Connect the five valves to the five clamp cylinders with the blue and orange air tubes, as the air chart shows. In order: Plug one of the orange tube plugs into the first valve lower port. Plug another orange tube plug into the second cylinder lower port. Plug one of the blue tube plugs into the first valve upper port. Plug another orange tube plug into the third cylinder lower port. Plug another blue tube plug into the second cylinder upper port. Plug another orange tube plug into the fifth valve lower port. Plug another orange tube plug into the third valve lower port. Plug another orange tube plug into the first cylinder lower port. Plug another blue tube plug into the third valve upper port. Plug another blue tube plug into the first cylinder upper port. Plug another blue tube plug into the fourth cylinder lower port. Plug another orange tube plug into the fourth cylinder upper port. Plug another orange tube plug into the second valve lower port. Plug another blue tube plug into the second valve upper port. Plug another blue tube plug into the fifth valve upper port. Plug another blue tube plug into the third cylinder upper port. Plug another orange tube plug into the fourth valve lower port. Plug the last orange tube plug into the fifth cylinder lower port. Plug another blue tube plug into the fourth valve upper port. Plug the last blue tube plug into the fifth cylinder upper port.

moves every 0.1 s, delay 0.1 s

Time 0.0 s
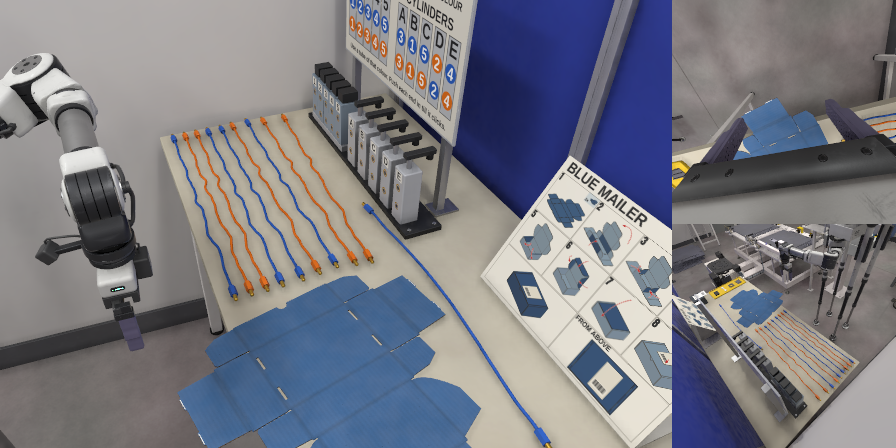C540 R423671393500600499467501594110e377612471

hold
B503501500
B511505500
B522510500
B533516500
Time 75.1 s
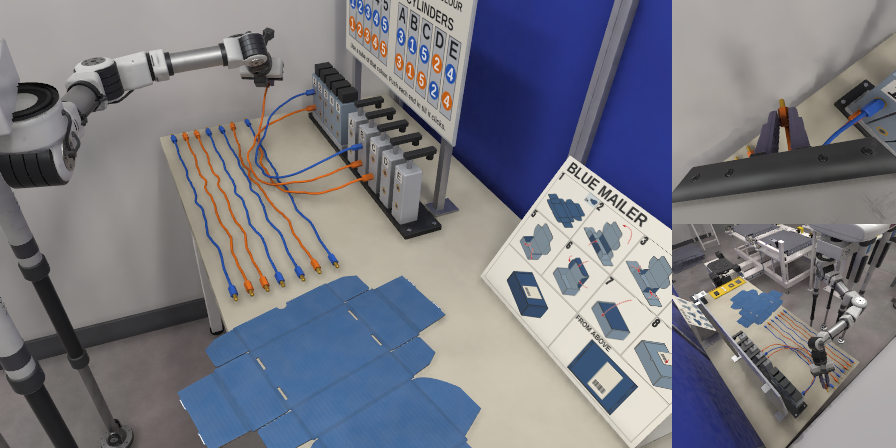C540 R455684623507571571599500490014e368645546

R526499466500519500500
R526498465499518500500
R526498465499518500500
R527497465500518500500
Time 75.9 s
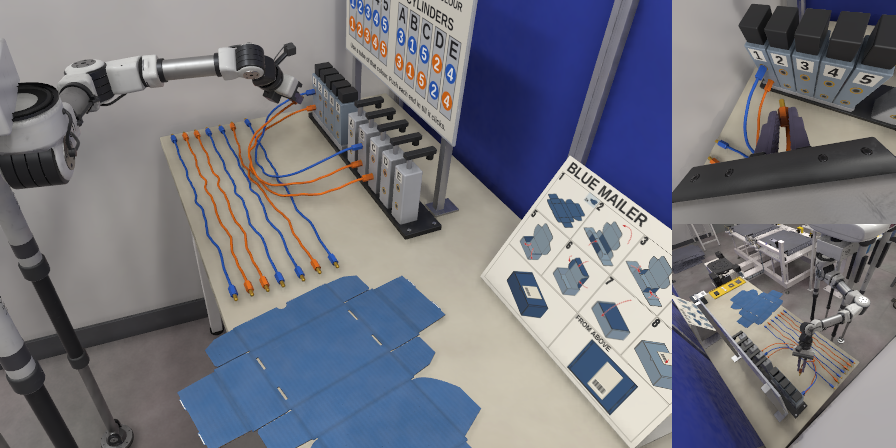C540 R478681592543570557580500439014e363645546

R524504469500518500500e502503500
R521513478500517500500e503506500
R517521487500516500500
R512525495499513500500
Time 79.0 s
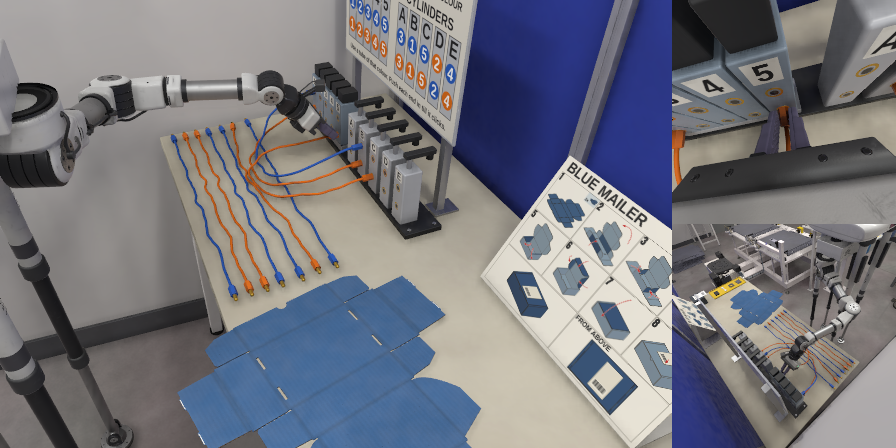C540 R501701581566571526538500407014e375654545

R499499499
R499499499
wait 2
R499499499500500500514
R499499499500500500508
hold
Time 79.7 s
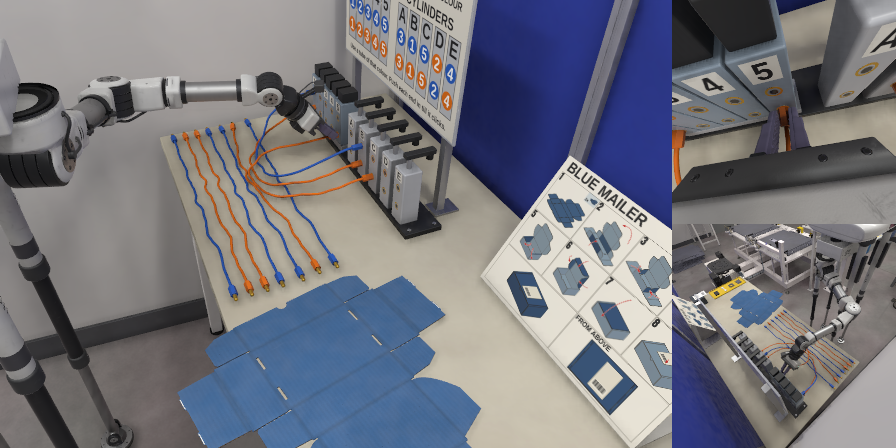C540 R501701581567570527538500407014e374655545

hold
hold
hold
hold
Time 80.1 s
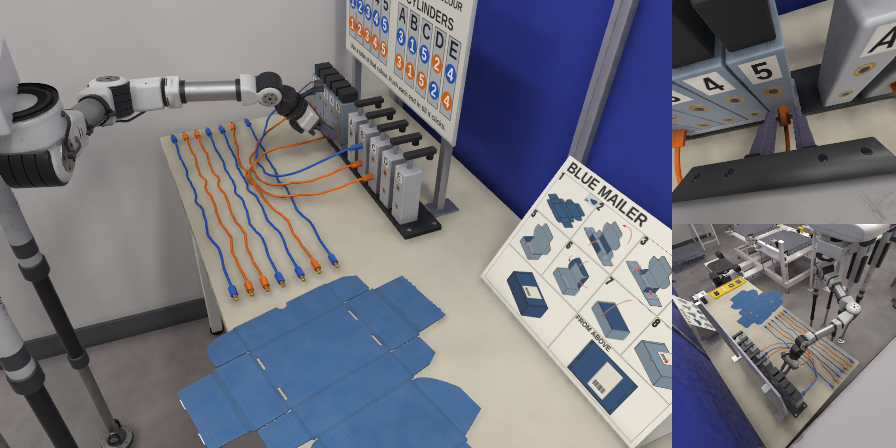C540 R501701581567569527538500407022e373655545

hold
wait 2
R495490499500498500500
R490479497500495500500
R484467496500492500500
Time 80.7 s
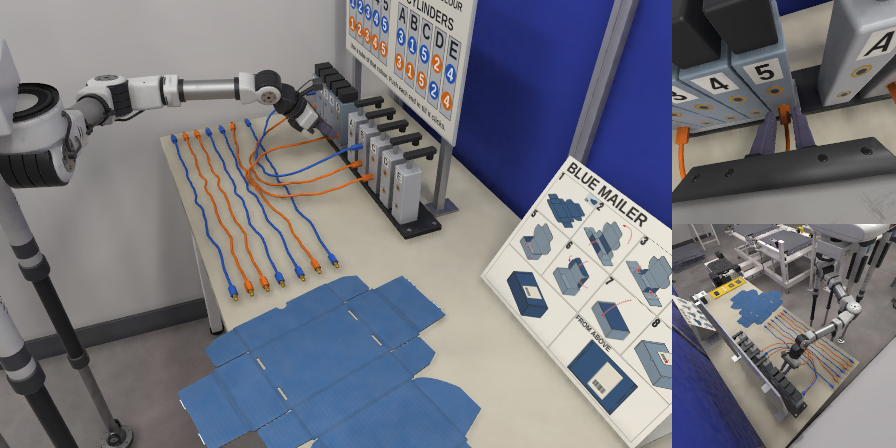C540 R499698581566569529540500408022e373654545

R480462495500490500500
R473466500500487500500
R467477506500484501500e480485500
R463492512500482501500e478493498
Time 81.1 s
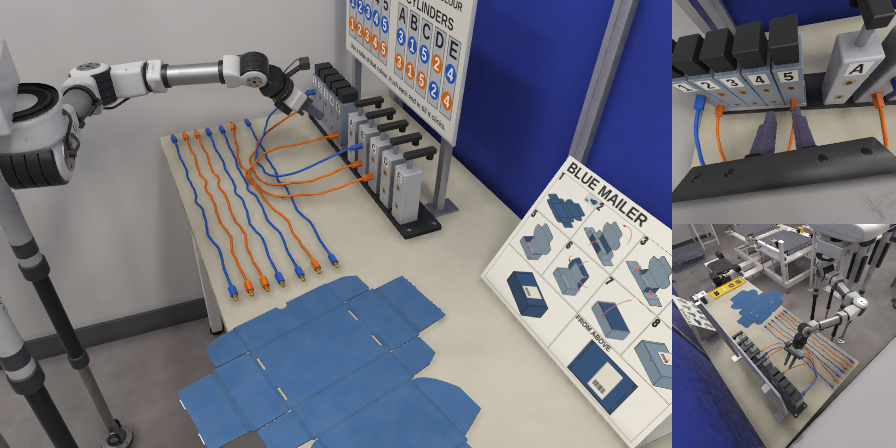C540 R489684580560569539555500416022e365647546

R462503516500482500500e479501497
R461510519500482500500
R461511519500482501500
R461511519500482501500
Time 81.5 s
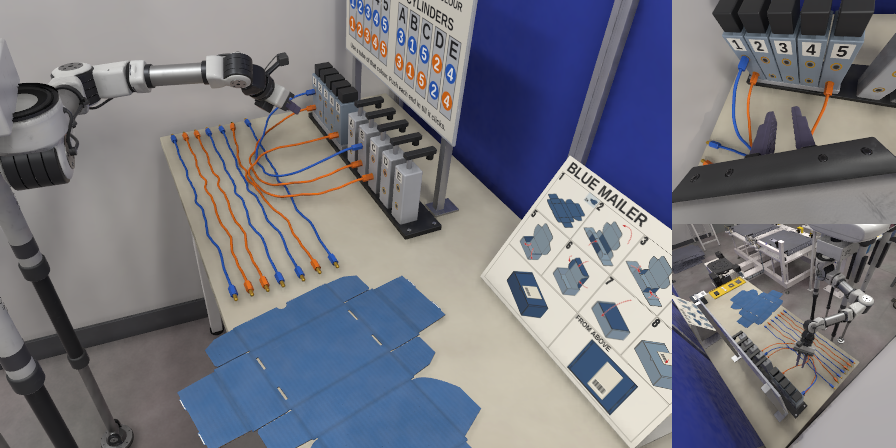C540 R472685587547570554575500434022e356647545

R461512518499482500500
R460512518499481500500
R460511518500481500500
R461510518500482501500
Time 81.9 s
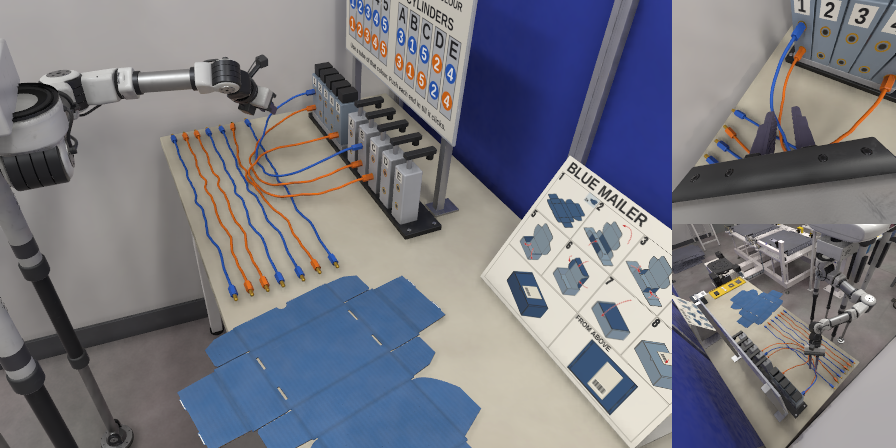C540 R455690595531570564590499457022e349650543

R460511517500482501500
R461511517500482500500
R463512516500482500500
R469514513500482501500
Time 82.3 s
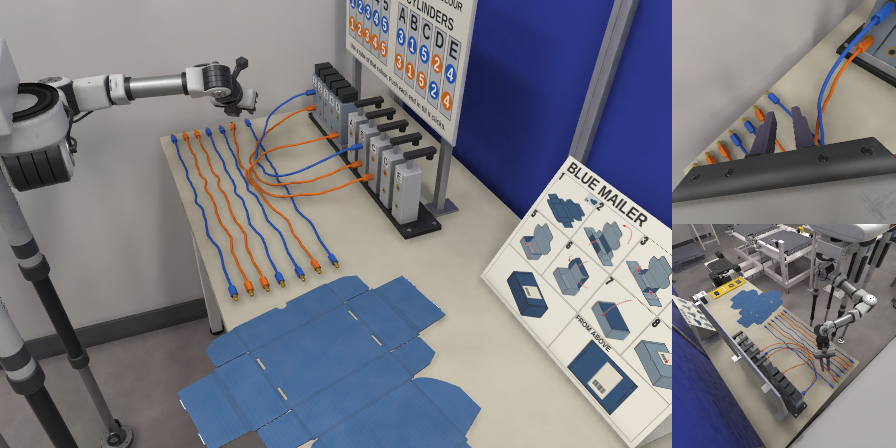C540 R439694603513570570598499483022e344653541

R475518509500482501500
R485522505500482500500
R491523502500483500500e517509503
R496520500500486500500e517504504
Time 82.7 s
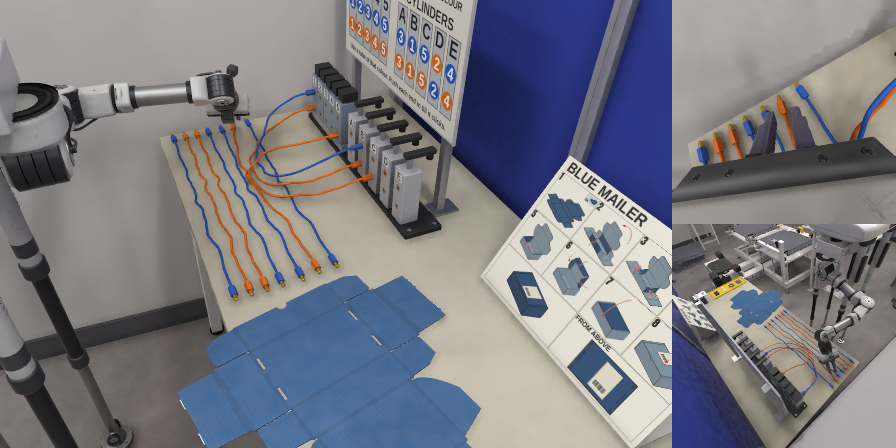C540 R429703607494571570600500509022e345658540

R498513500500490500500e513499504
R499507500500495500500
hold
hold
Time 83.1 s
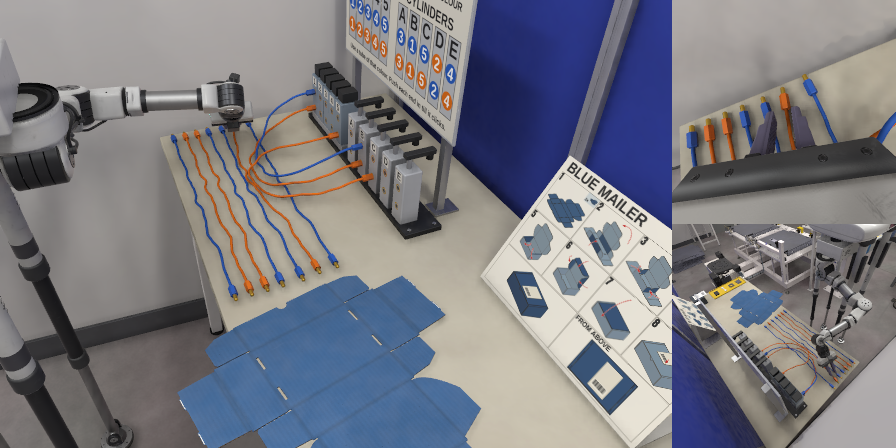C540 R428708607485571569598500522022e350659542

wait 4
R500502508
R499505516
R498508517
R498509514
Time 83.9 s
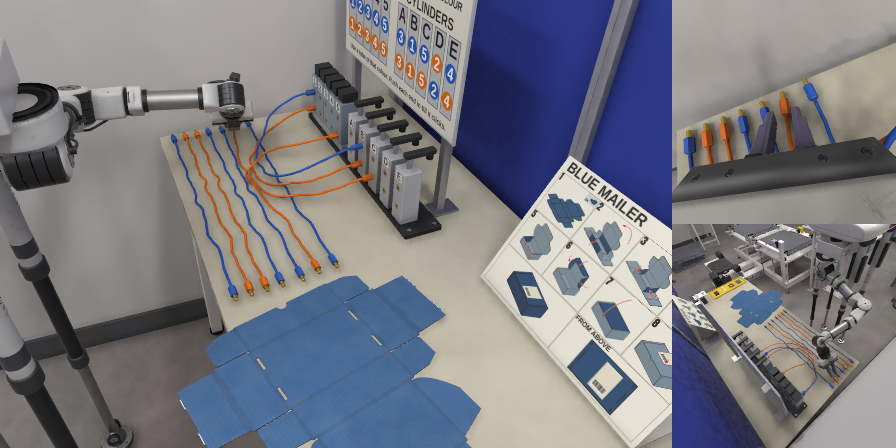C540 R428709610485571569598500522022e351659542

R498509510
R499509506
R500506502
hold
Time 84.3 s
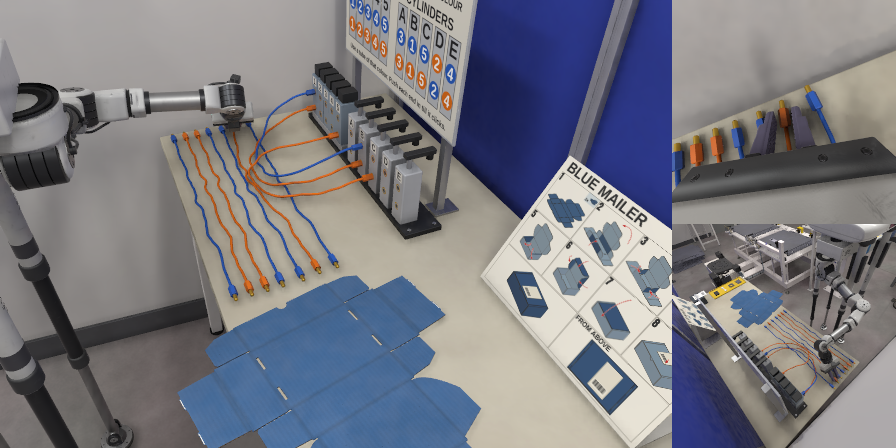C540 R428713615485571569598500521022e353660542

hold
hold
hold
R500500500500500500478
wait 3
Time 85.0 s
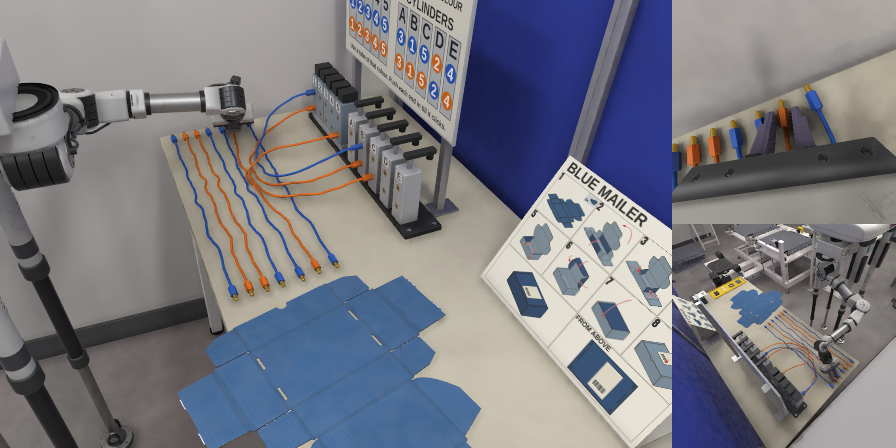C540 R428713615485571569598500521016e353660542

hold
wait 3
R500489500500502500500
R501475500500504500500
R501460500500507500500
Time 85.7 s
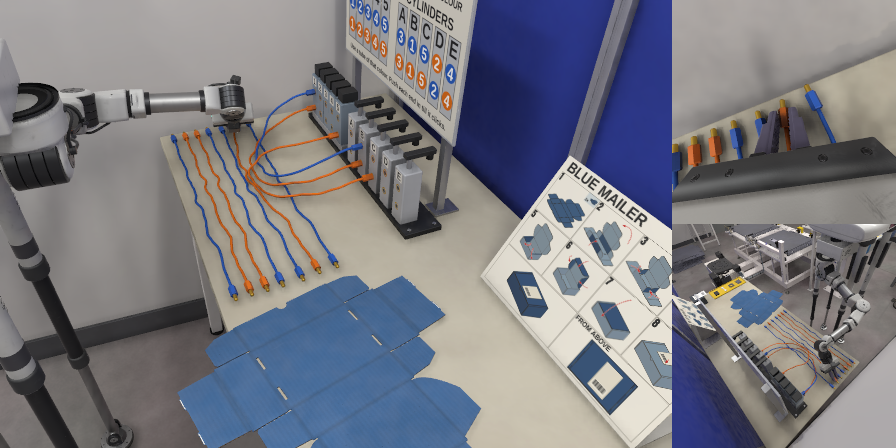C540 R428712615486571569598500520014e352660542

R502451500500509500500
R508450498500512500500
R516456496500514500500
R525470493500517500500
